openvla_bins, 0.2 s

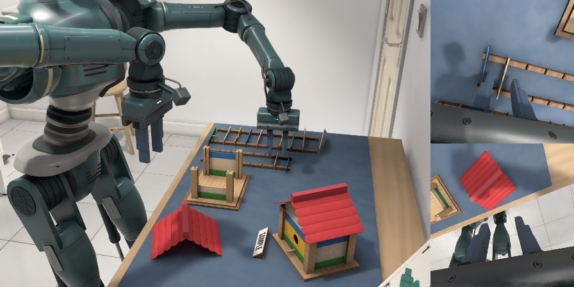R -126 15 959, 1 90 44, -39 41 -82, 40. L 172 21 1362, 2 90 44, -98 -8 19, 27. Base. Camera 1513, -1 -90 -44

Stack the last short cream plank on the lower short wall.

128 128 128 128 128 128 92 128 129 129 128 128 128 62 128 128 128
